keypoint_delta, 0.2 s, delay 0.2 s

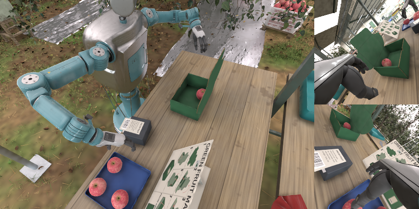R -203 671 304, 0 100 2, 100 0 0, 92, tips 15 -7 125, 21 100 125, 4 100 126. L 230 607 923, 11 94 -31, -33 33 88, 59, tips 15 -10 124, 22 -84 125, 4 -84 125. Base. Camera 810, -5 78 63, 100 6 0

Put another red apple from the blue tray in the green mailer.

R454519456494499498503500499t500500500i500500500m500500500 L500500500499501504501498496t500500500i500500500m500500500 B500500500
